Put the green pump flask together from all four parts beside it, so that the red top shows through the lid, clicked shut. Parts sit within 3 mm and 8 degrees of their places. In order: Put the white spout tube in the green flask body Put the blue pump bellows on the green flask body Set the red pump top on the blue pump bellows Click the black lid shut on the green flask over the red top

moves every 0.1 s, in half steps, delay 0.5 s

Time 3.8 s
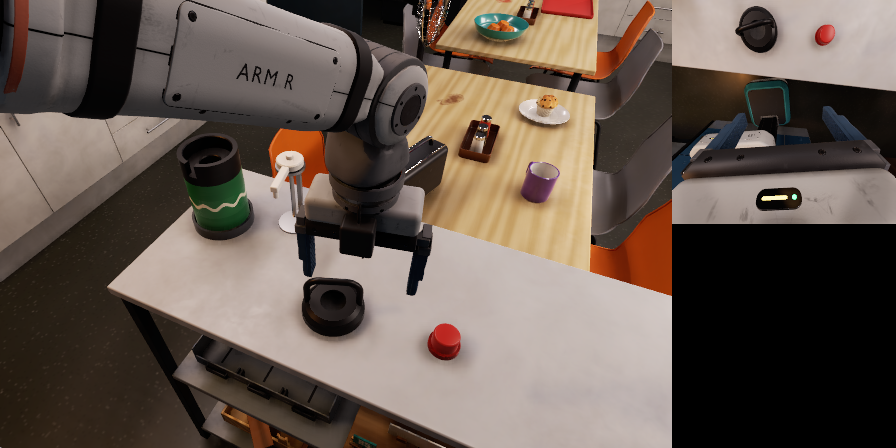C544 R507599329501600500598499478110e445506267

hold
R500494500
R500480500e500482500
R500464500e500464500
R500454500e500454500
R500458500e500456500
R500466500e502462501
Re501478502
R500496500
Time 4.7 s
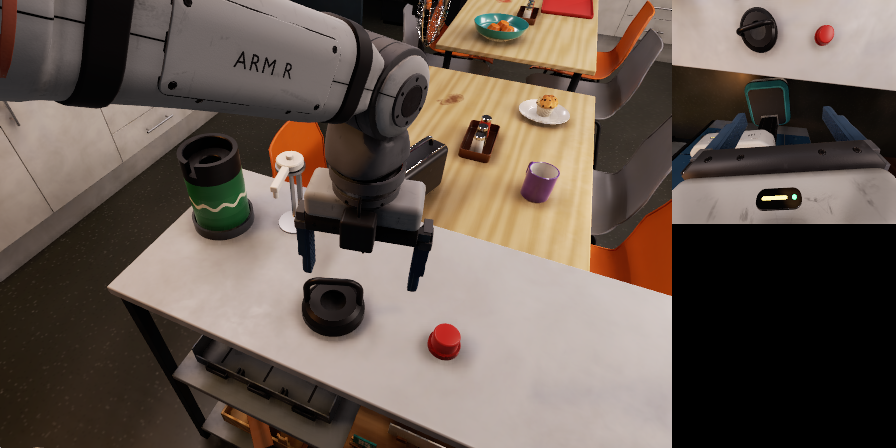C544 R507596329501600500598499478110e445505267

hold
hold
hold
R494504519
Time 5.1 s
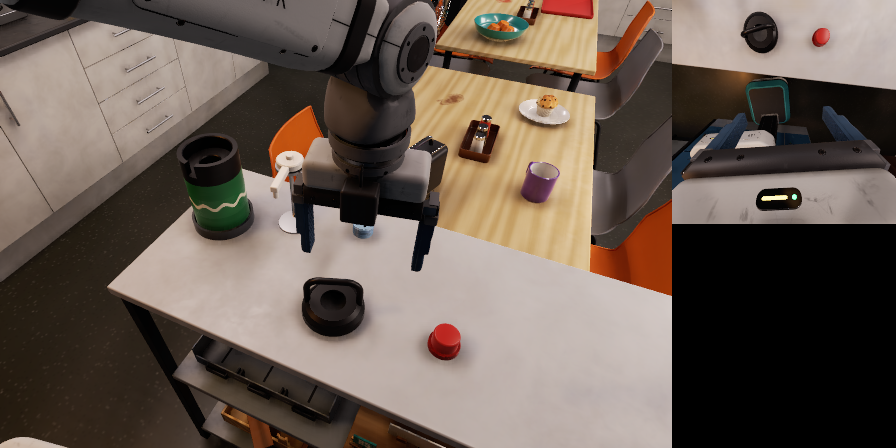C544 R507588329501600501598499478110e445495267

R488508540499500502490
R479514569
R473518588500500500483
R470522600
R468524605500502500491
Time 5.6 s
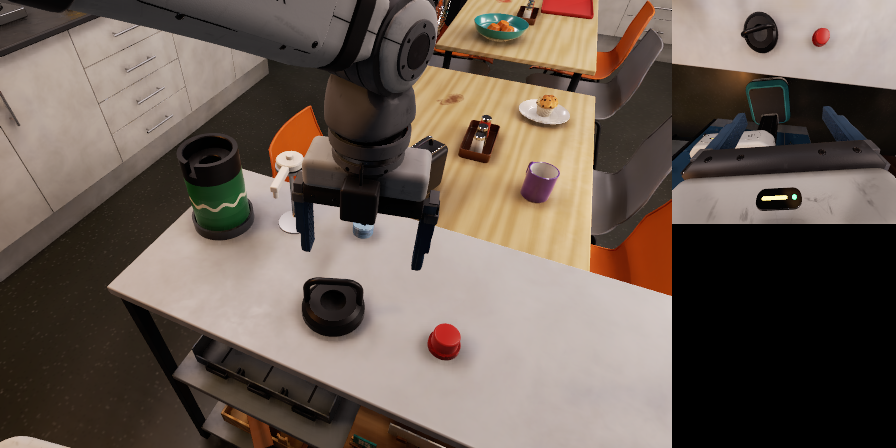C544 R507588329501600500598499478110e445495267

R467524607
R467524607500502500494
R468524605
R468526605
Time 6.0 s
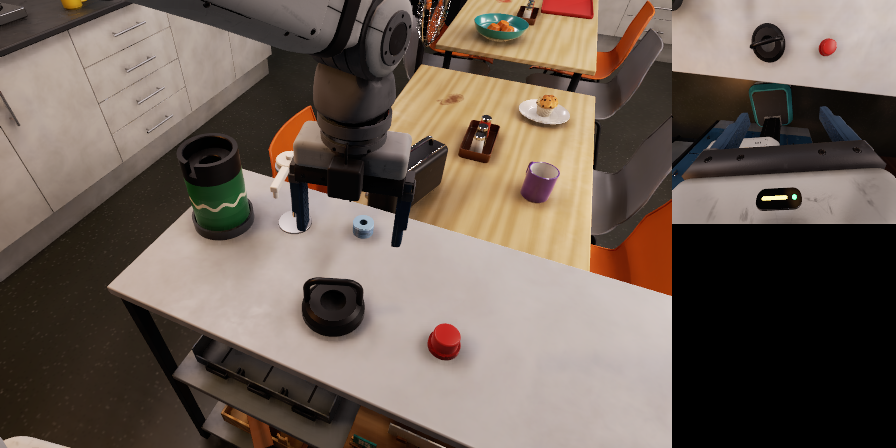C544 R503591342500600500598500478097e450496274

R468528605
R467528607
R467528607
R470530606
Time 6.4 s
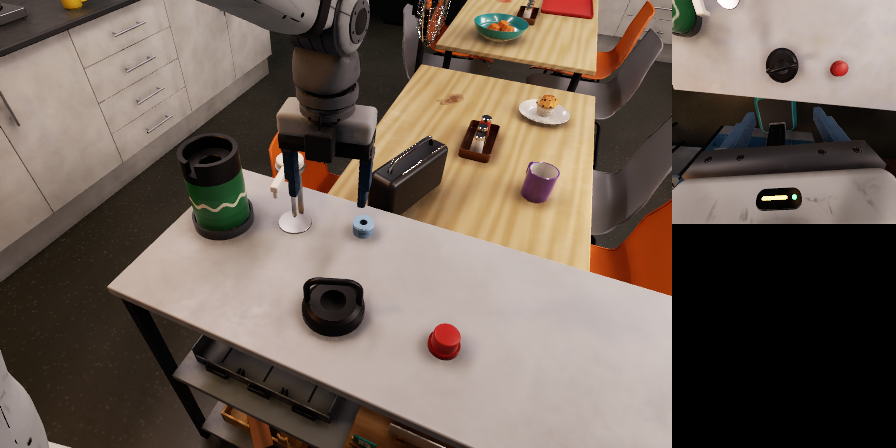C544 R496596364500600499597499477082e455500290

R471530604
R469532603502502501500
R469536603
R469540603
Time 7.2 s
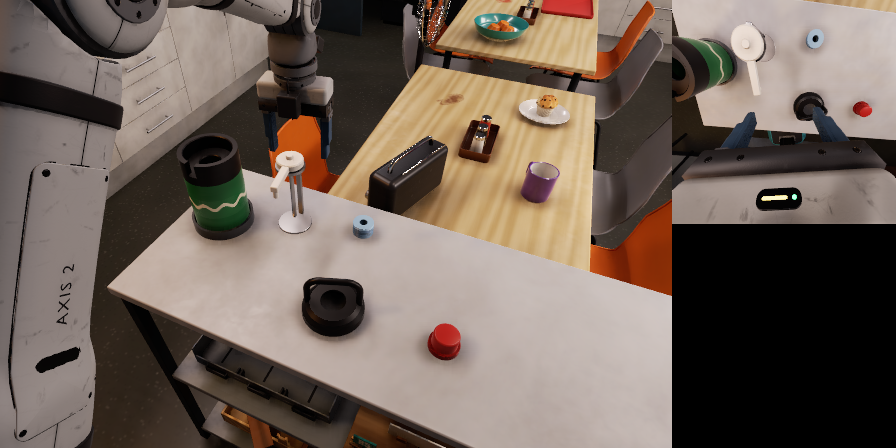C544 R483608408500600499597500476082e458518324

R498516512
R501506504
hold
R500500500
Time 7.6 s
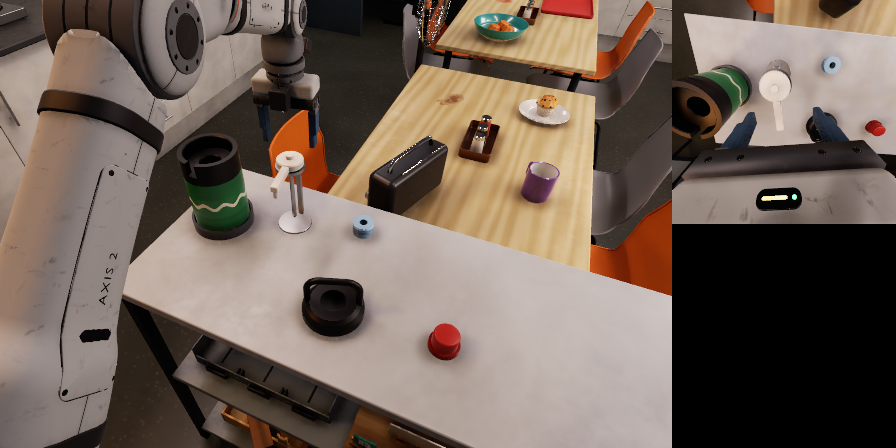C544 R477617428500600499597500476082e457535340

hold
hold
hold
R499512502500502500500
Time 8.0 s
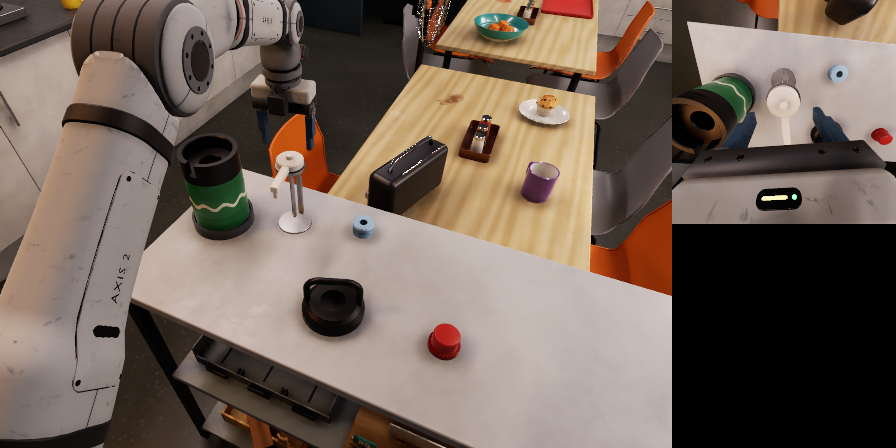C544 R475621433500600500597500476082e457540344

R501526504
R501540504500502500500
R499542502
R500536500
R501528498
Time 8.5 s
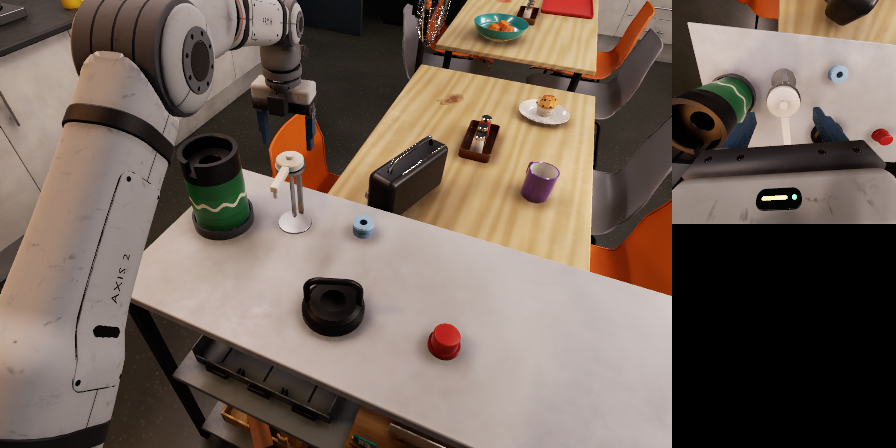C544 R475622433500600500597500476082e457540344

R500516500
hold
hold
R501498498500500500463
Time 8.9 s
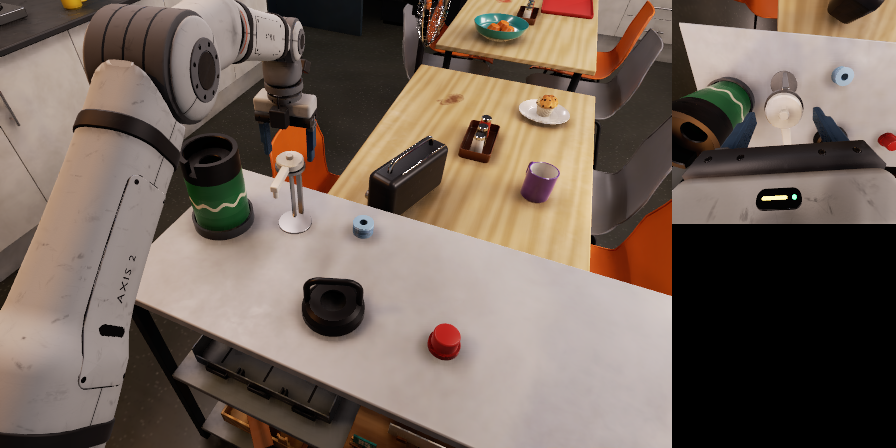C544 R475630434500600500597500475082e457543346

hold
hold
hold
hold
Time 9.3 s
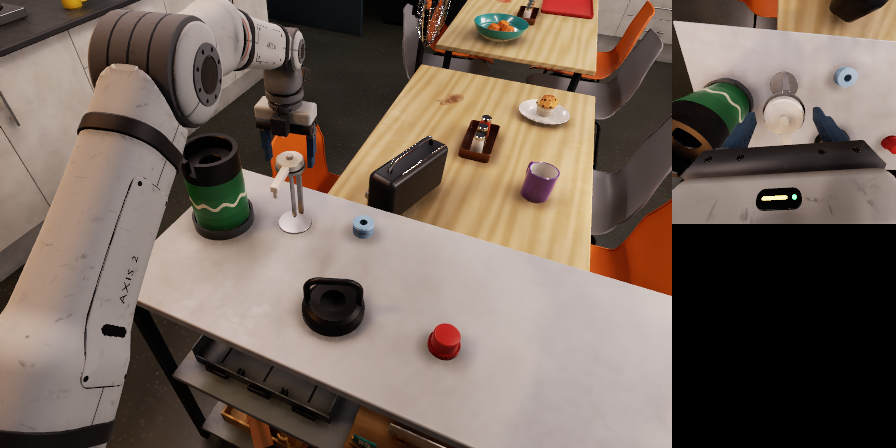C544 R475633434500600500597500475082e458544347

hold
hold
hold
R500480500
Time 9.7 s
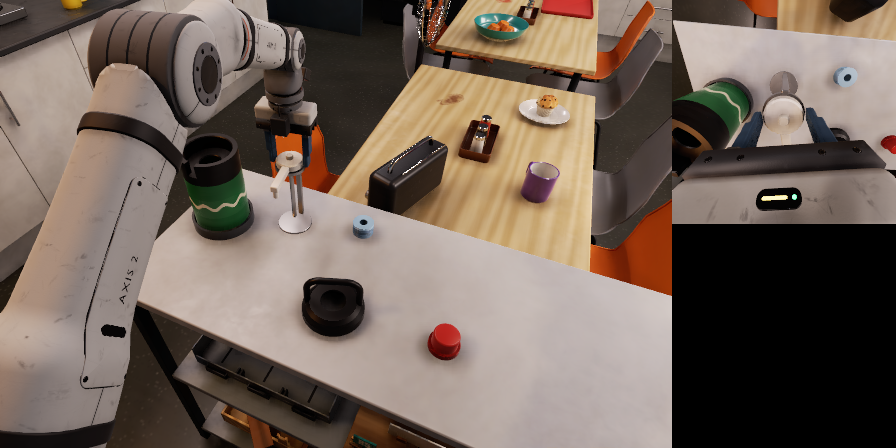C544 R476632433500600500597500475058e458544347

R500458500
R498430499
R498412499
R500398500
R500394500
R500392500
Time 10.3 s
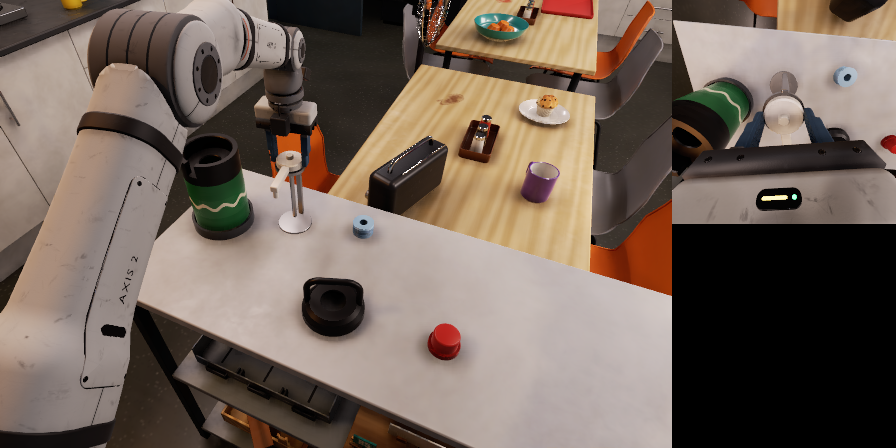C544 R476631433500600500597500475057e458544347

R496394501500502500500
R475404501500504500500
R449418503500508500500
R421440505498510499500
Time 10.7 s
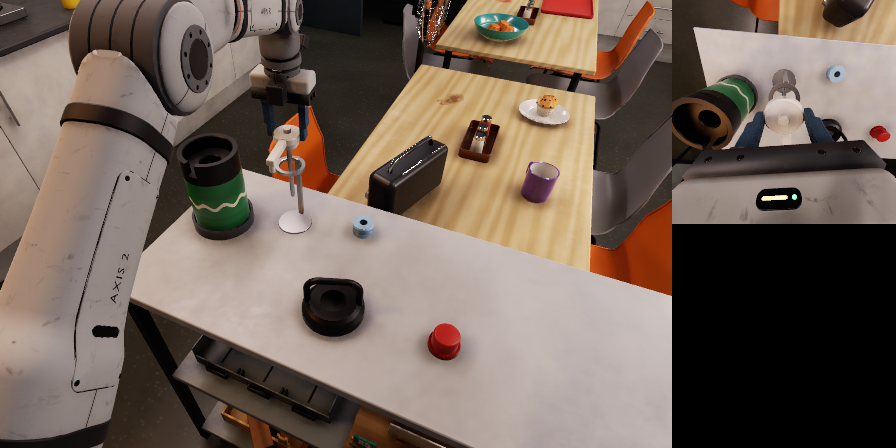C544 R475614434500600500597500475057e457539344

R405460505498510499500
R396480506500508500500
R396488506500508500500
R400498505500508500500
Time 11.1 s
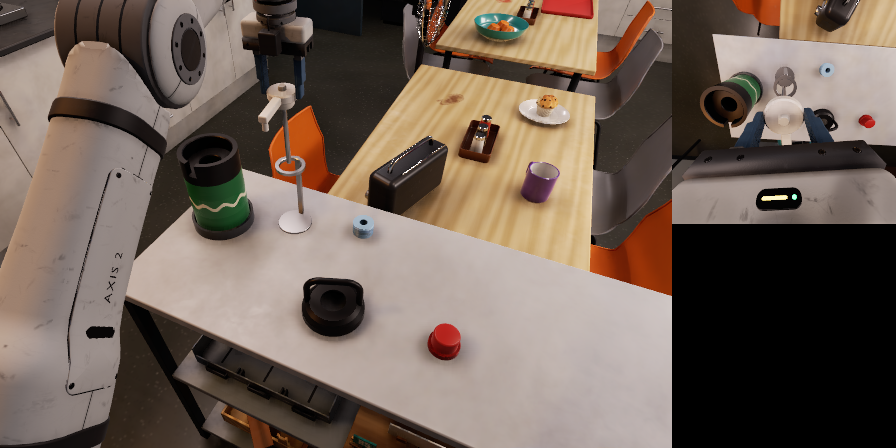C544 R474592434500600500596500473057e456536342

R411506504500508500500
R432510502499506502500
R458510502499504502500
R481508501
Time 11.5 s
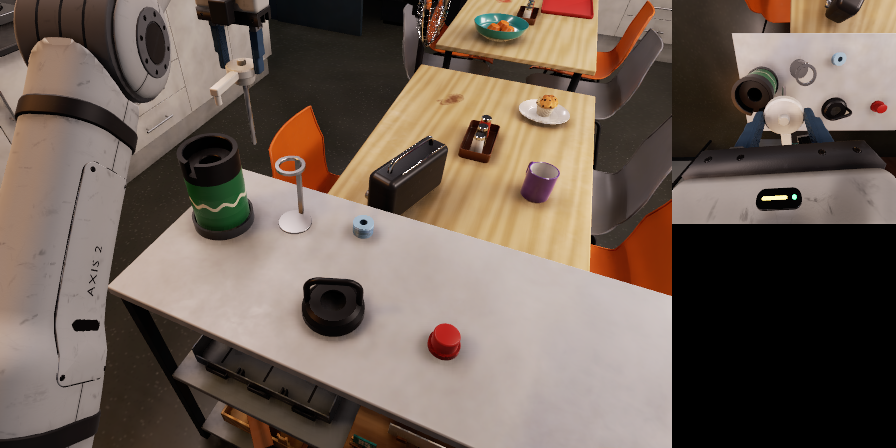C544 R455583435500600500594499467057e447536343

hold
hold
R500498500
hold
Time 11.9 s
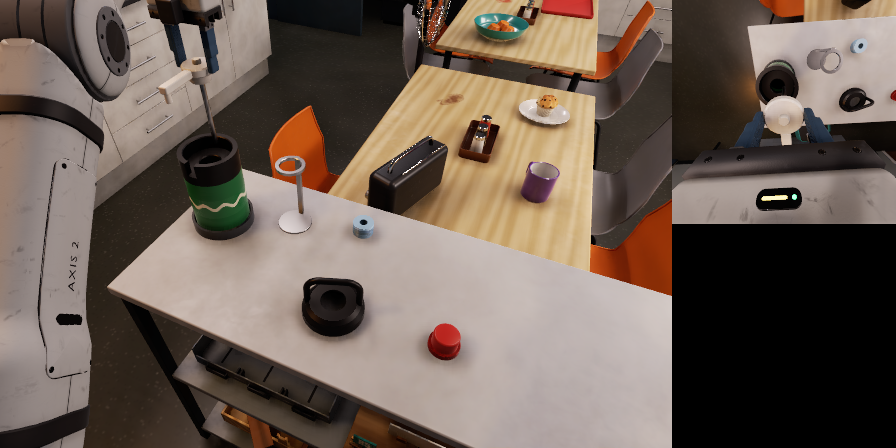C544 R436584436501600499592499461057e438537344

hold
R498516499500502500500
R496534499
R496558501
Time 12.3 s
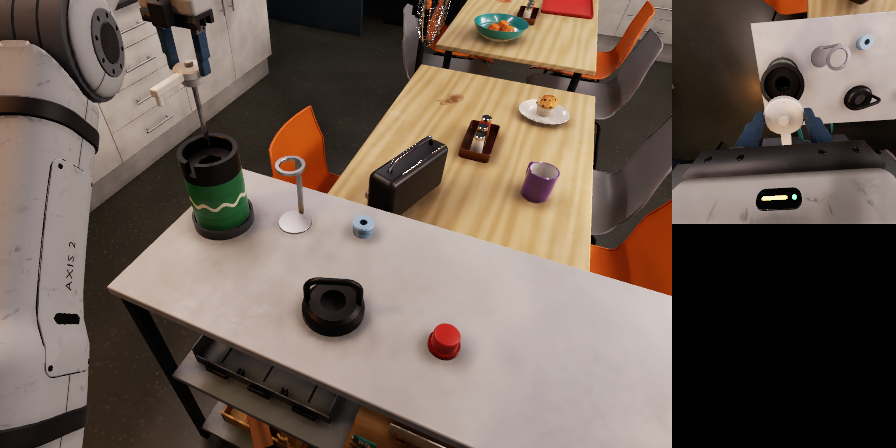C544 R434585436500600499592500461057e437537344

R498576501
R498594499
R501600498502502501500
R501594498
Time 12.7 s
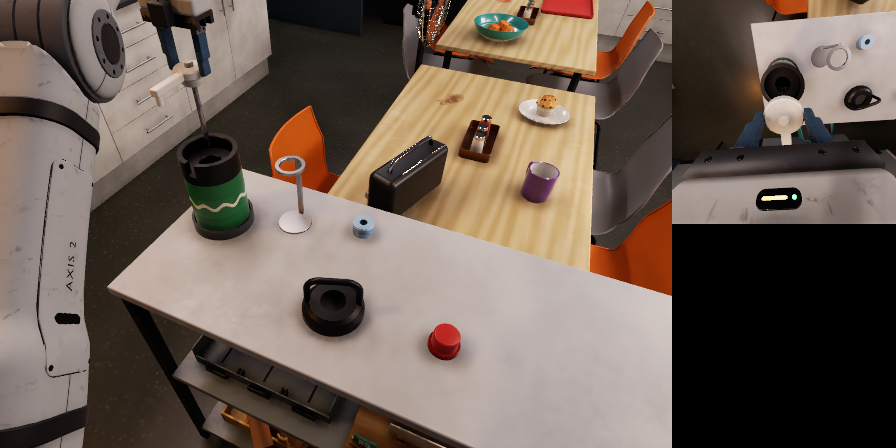C544 R434586436500600499592500460057e437537344

R501578498
R500556500
R500536500
R501516498
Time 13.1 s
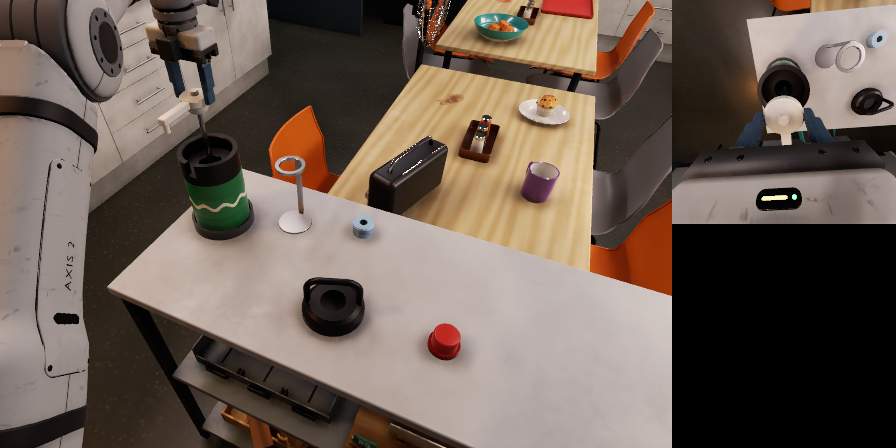C544 R433604437500600499592500460057e437537344

R501506498
hold
hold
R499512498
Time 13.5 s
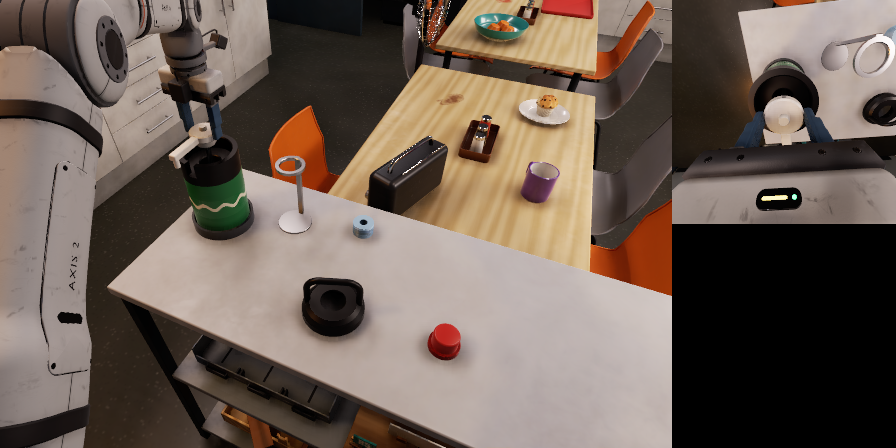C544 R433618436500600500591500459057e437539346

R497528497500498500500
R499538498
R501538498
R501532498
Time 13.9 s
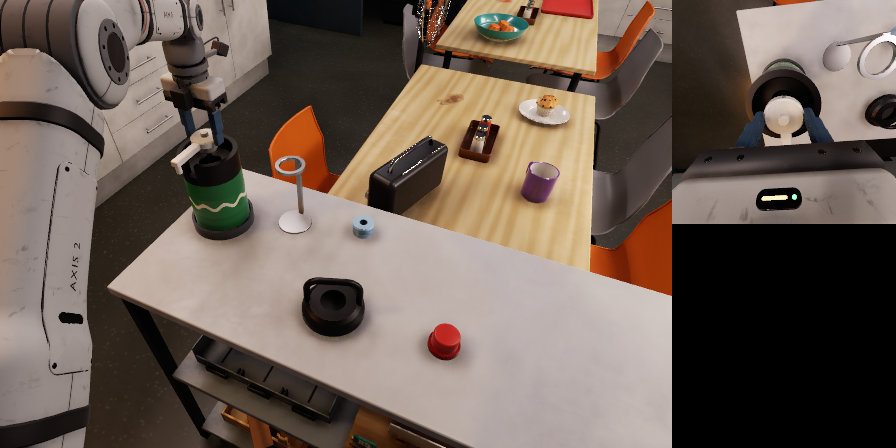C544 R433621436500600500591500459057e437540346

R500526500
R500522500
R501520498
R501510498
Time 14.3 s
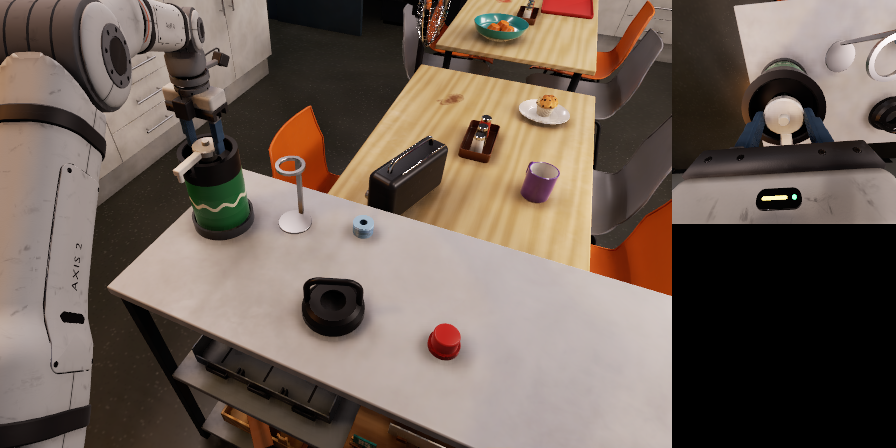C544 R433627436500600500592500460057e437541347

hold
hold
R501508498500500500514
R501508498500500500510
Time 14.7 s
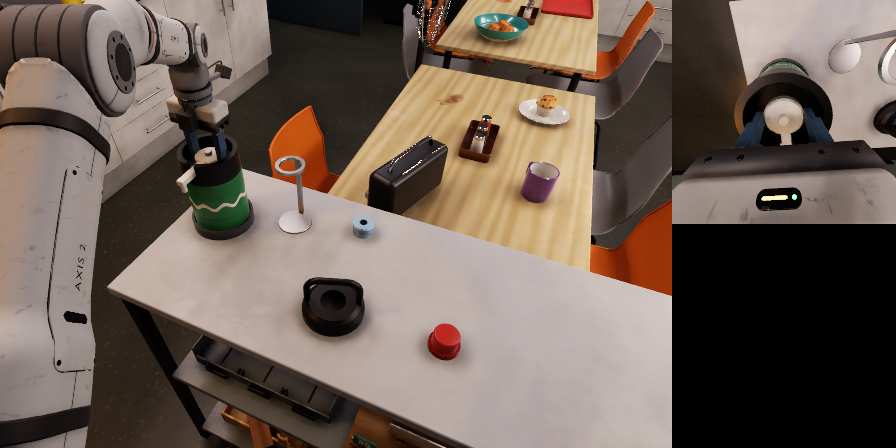C544 R433633436500600500592500460057e437543348

hold
hold
R498496499
hold
hold
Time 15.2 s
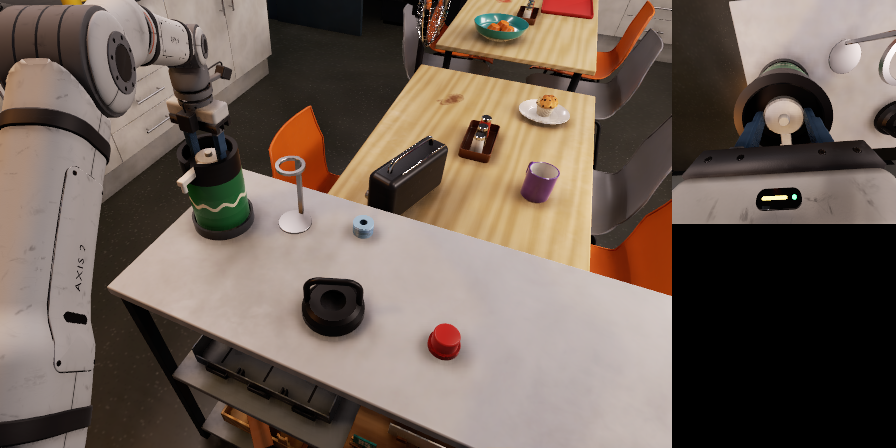C544 R433633436500600500592500460057e437543348

hold
R500480500
R504460499
R521444498
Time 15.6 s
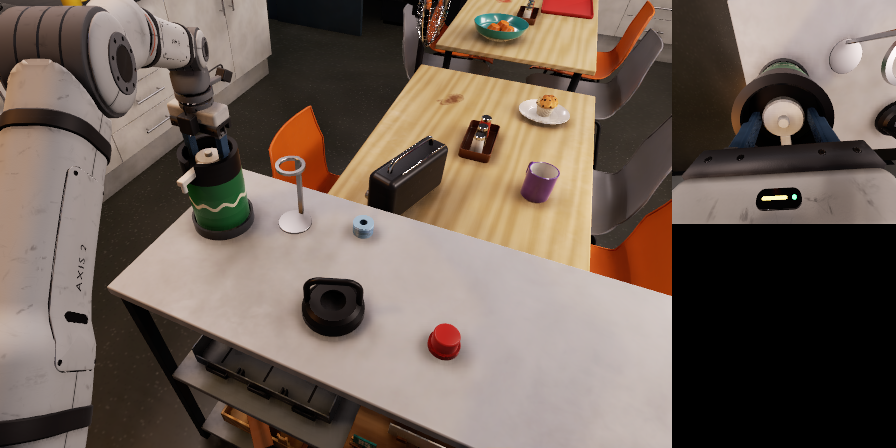C544 R433634436500600500592500460067e437544348

R545442495
R573448493
R593462489498500499503
R604474488
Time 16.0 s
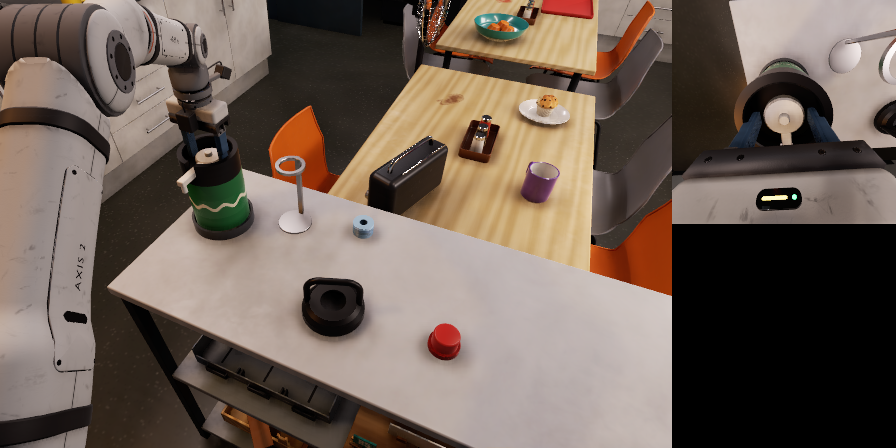C544 R433631436500600500592500460067e436543348

R606482488
R606490488
R608496487
R608506487
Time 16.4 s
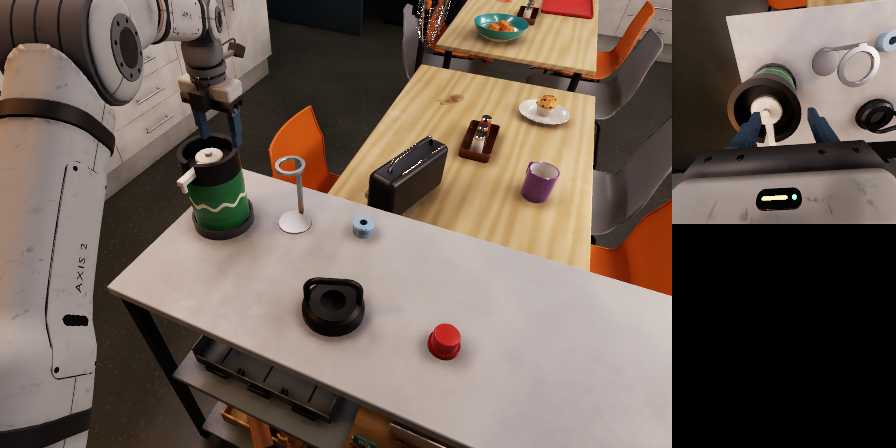C544 R444620435500600500592500460067e441538345

R607514486
R604524488
R602532489
R597546490
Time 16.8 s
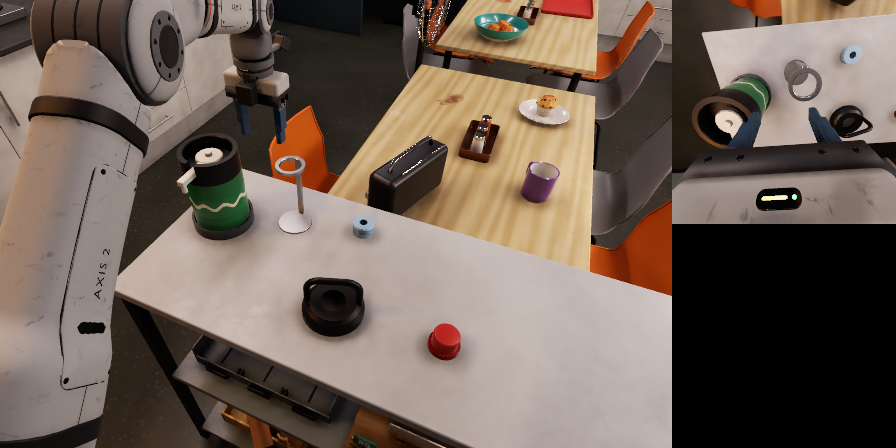C544 R466617432500600500592500460070e451537343

R589558489
R578570490
R569580492
R554592493
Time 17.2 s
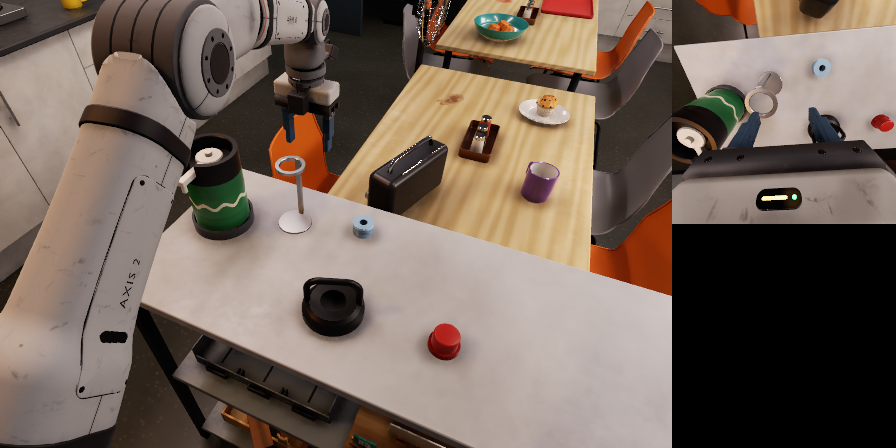C544 R489620430500600499592500460070e462539343

R541598496502500501500
R528596498
R517588499
R507568498
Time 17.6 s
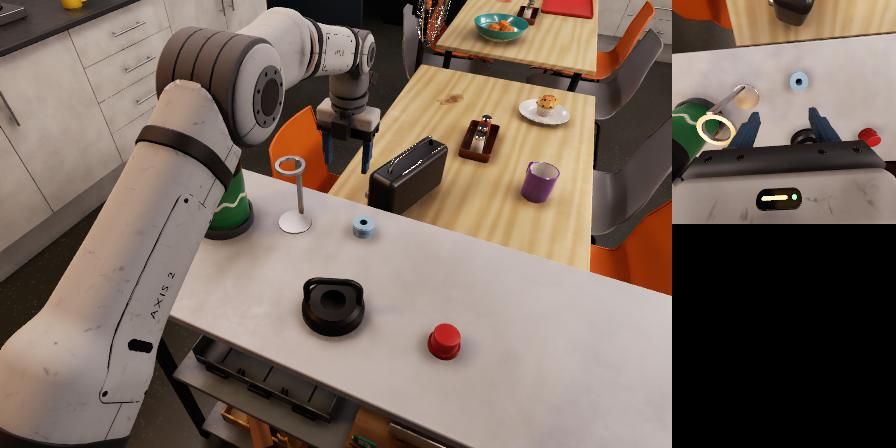C544 R507633427500600499592500460070e472548345

R502544499
R501522498
hold
hold
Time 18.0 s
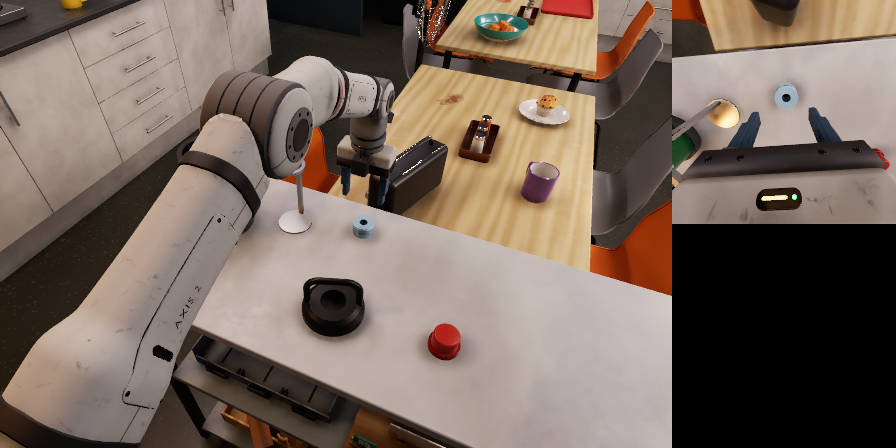C544 R515654427499600500592500460070e479559348

R500500500
hold
hold
R501512498
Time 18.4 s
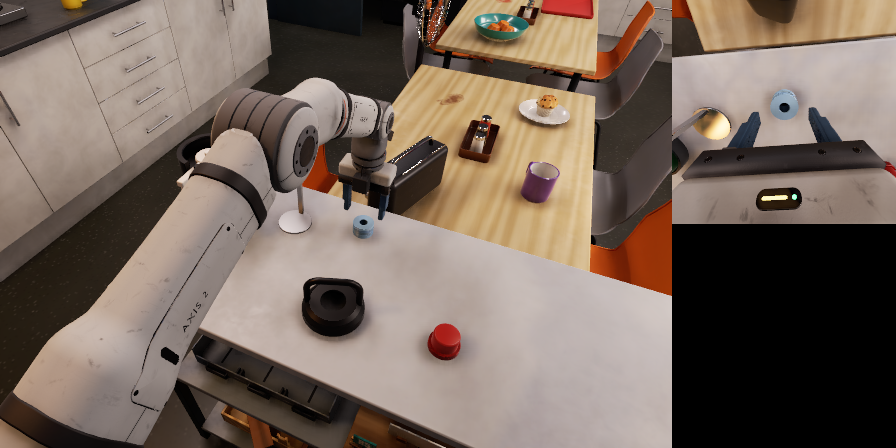C544 R516662426500600500592500460070e480565349

R501526498
R501538498
R500542500
R499536498
R498528499
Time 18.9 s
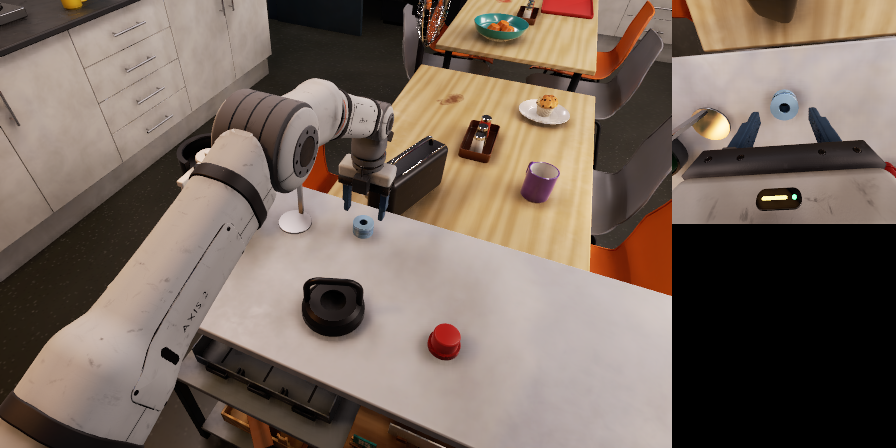C544 R516662427500600500592500460070e480565349

R500512500
R500504500
hold
R500500500500500500464
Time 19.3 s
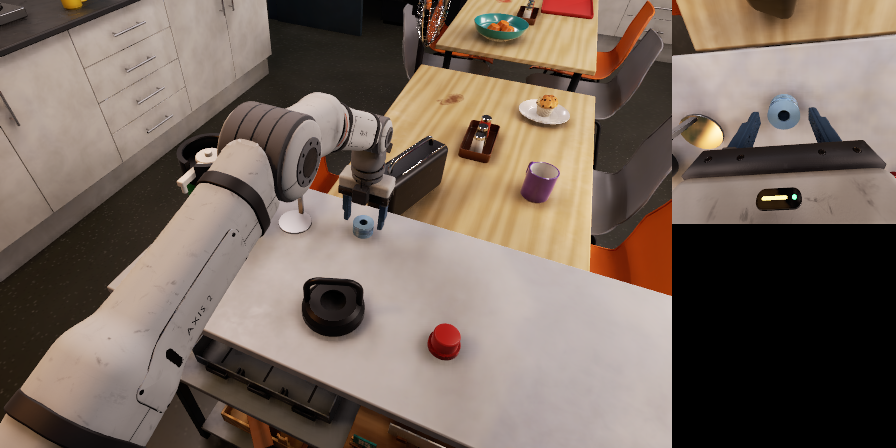C544 R516671426500600500592500460070e481570350

hold
hold
hold
hold
hold
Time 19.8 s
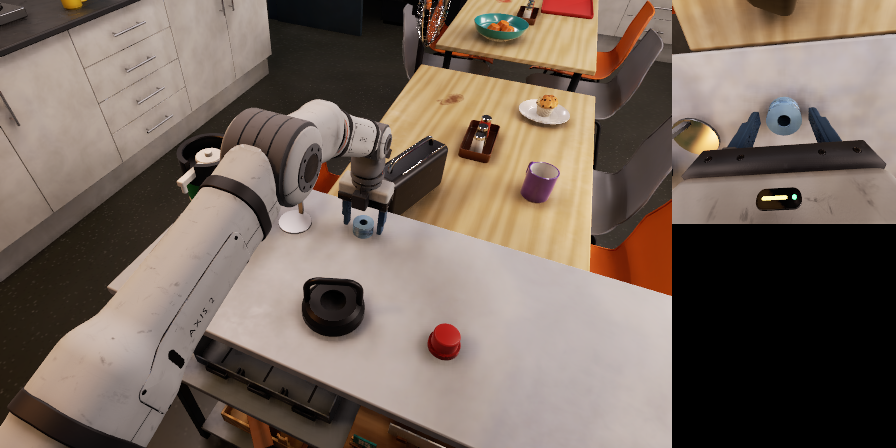C544 R516673426500600500592500460070e481572351

hold
hold
R501478498
R498454499
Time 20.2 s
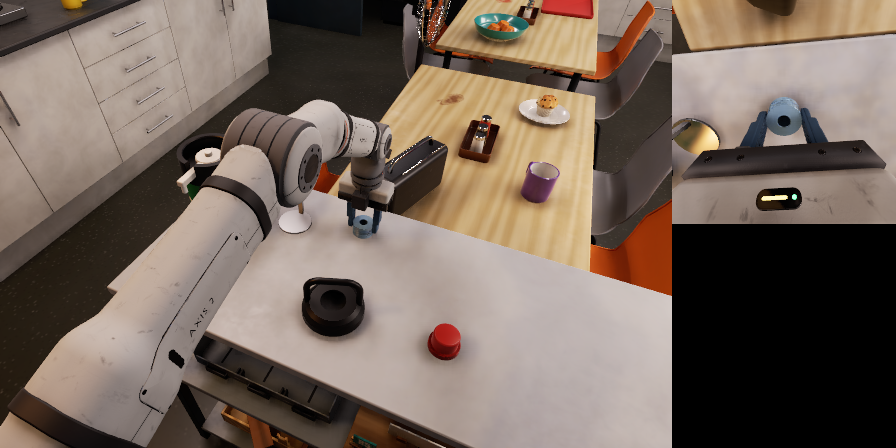C544 R516673426500600500592500460047e481572351

R494424500
R487408500
R480394502
R470392503
R456396506
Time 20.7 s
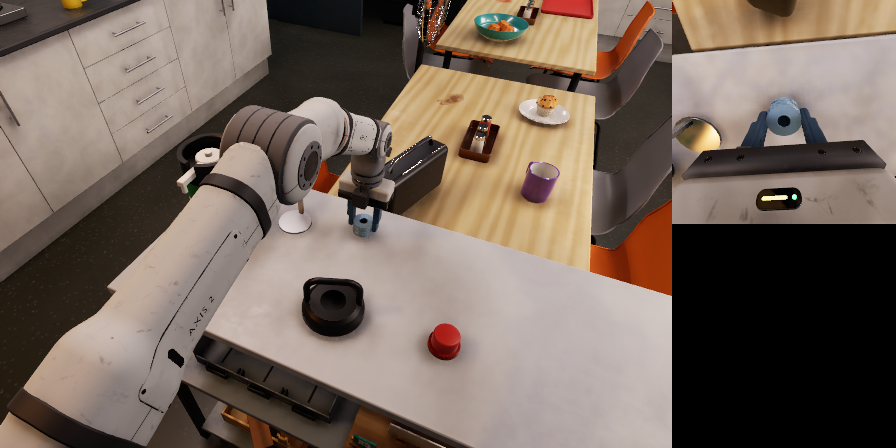C544 R516670426500600500592500460046e481571351

R446402507
R436408506
R427414507
R418422509
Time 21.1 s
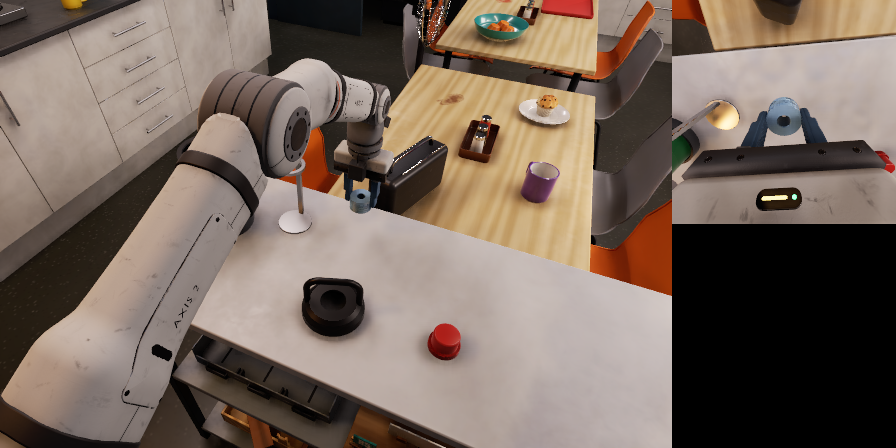C544 R513651427500600500592500460046e478559348

R411432511
R407440511
R402448512
R396456512500500500500
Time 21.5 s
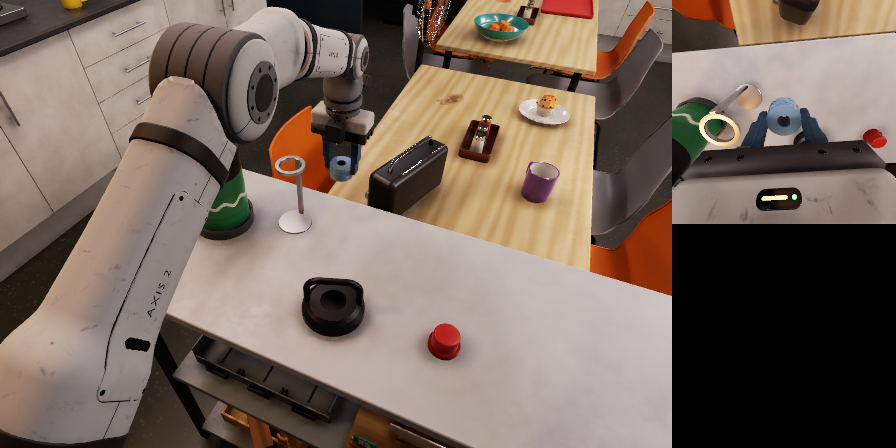C544 R501631428500600500592500460046e471547344

R394464512
R392474513
R390482513
R390494513
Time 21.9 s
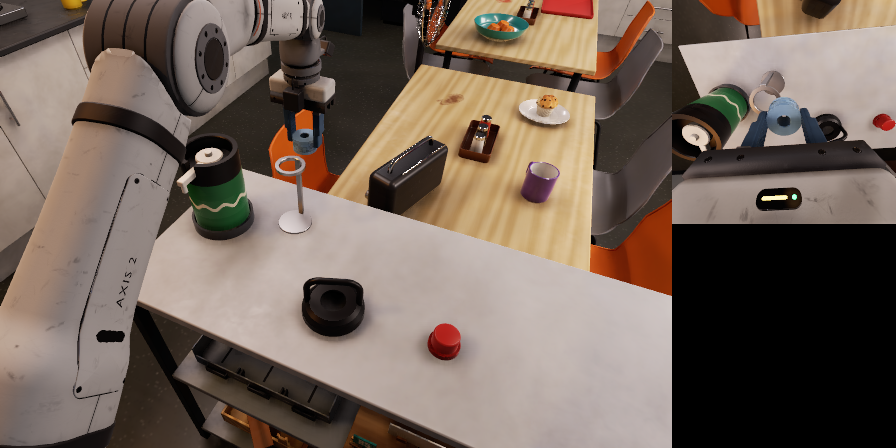C544 R482617430500600500592500460046e461538342

R390504513
R400524512
R417538510500500500500
R452542506
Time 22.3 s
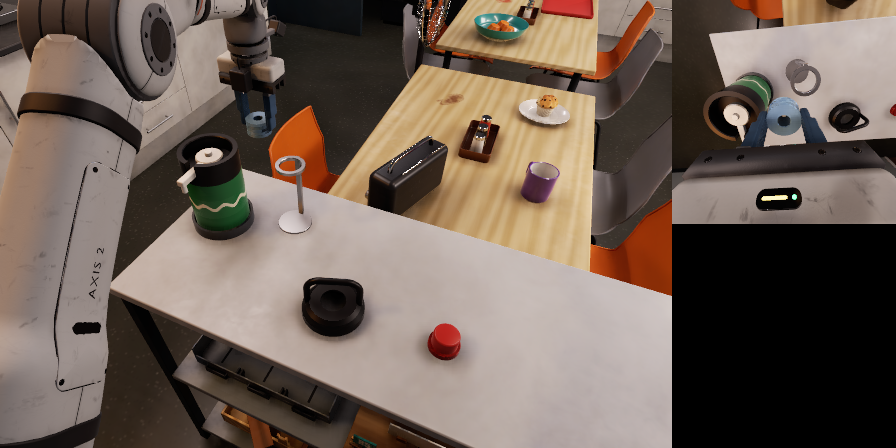C544 R459610433500600500592500460046e450535342

R483538501
R499522498
R501508498
R500502500
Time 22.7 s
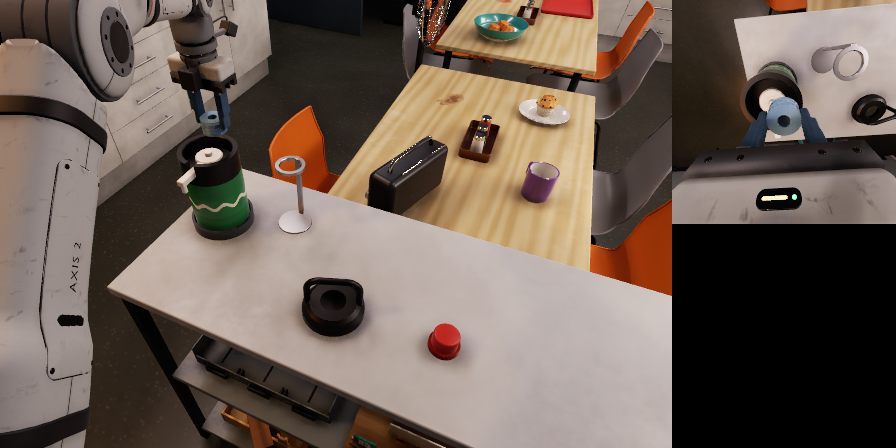C544 R437612436500600500592500460046e440537344

hold
hold
hold
R500510500
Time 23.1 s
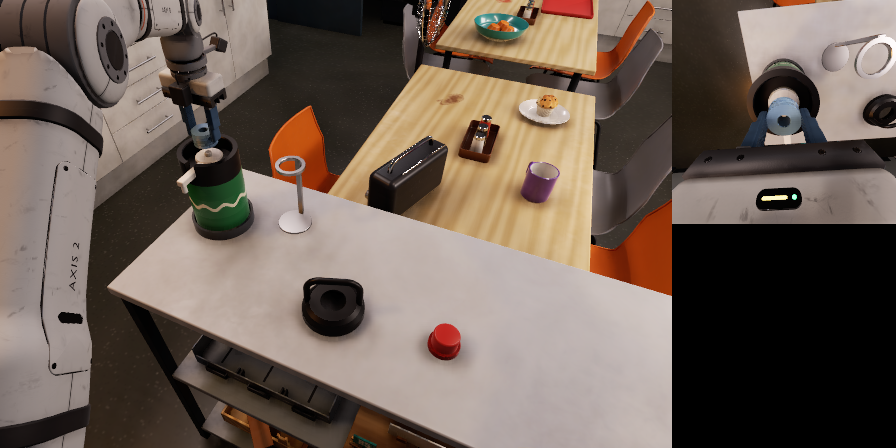C544 R433619436500600500592500460046e437539346

R500524500
R500530500
R500526500
R498520499
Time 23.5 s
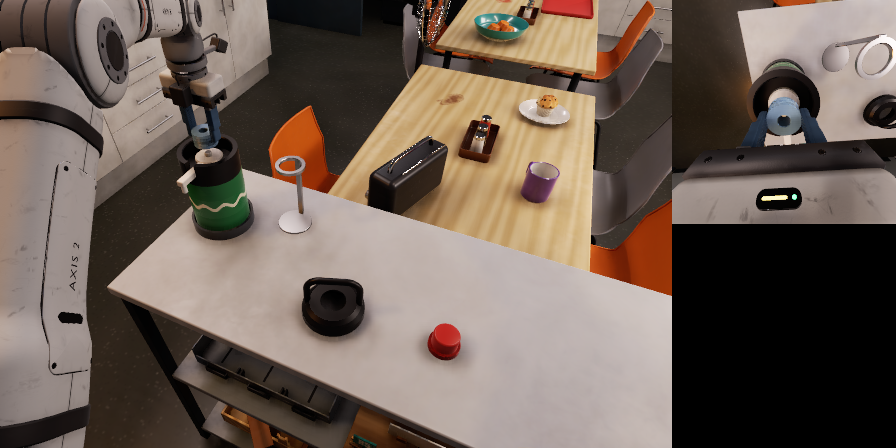C544 R433619436500600500592500460046e437540346

R500516500
R500510500
hold
hold
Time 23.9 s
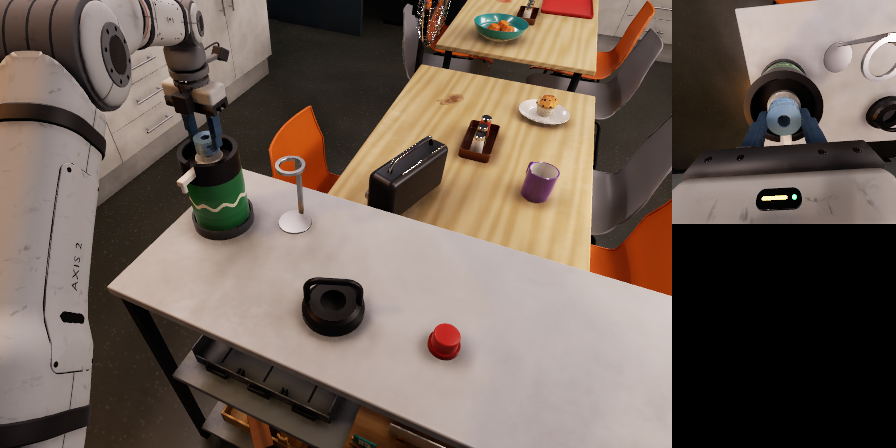C544 R433624437500600500592500460046e437541346

R501502498500500500516
hold
hold
R500502500
hold
